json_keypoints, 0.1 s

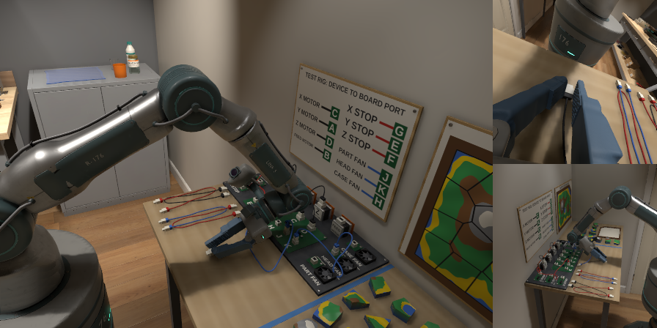R 418 132 30, -83 -21 -51, -33 93 17, 15. Base. Camera 431 -500 628, 9 87 -49, 100 -8 5
{"arm": {"points": [518.3, 156.5, 91.4, 424.0, 115.8, 26.9, 412.6, 148.0, 32.6]}, "base": [0.0, 0.0, 0.000]}

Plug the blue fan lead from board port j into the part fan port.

{"arm": {"points": [495.0, 149.9, 92.1, 404.0, 102.7, 28.9, 394.7, 120.4, 32.3]}}
